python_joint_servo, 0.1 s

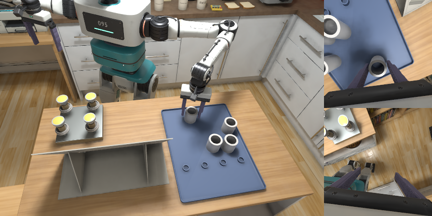R joints 110 69 -71 136 -56 109 -106, 259 -259 232, 0 0 -100, 0 -100 0, 128. L joints 86 112 -92 125 88 -84 24, 246 490 45, 0 0 -100, 20 -98 0, 67. Torso joints 366. Base. Camera 928 560 837, -63 -20 -75, -35 93 5
right.servo_j([1.917, 1.205, -1.235, 2.379, -0.980, 1.910, -1.842])
right.gripper.move(0.128)
left.servo_j([1.496, 1.961, -1.613, 2.178, 1.531, -1.466, 0.419])
left.gripper.move(0.067)
torso.move(0.366)
base.move(0.000, 0.000, 0.000)

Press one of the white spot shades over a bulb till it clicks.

left.gripper.move(0.048)
